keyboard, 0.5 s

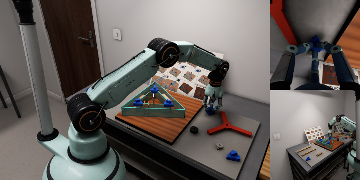R 380 710 950, 0 100 0, -64 0 77, 11, tips 0 -14 146, 11 6 147, -13 7 146. Base. Camera 756, -2 52 86, 100 5 0

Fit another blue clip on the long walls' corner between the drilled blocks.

> a20 r70 w16 e3 x11
